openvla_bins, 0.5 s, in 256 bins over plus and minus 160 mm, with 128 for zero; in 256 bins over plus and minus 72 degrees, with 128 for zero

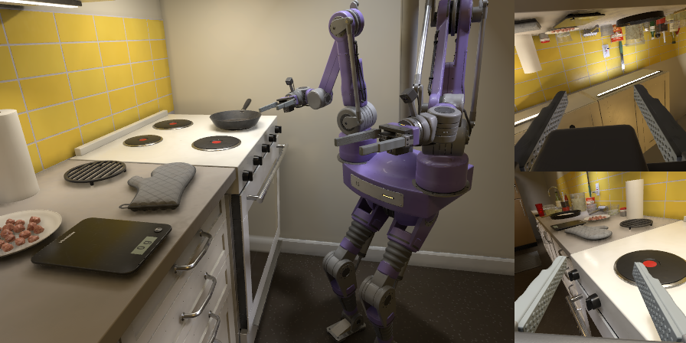R 51 -250 1370, -64 36 -67, -73 -2 69, 80. L 198 -54 718, -93 22 -28, 33 26 -91, 80. Camera 538, -4 -93 -36

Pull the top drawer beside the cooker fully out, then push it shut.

128 128 128 128 128 128 255 110 142 136 116 138 127 236
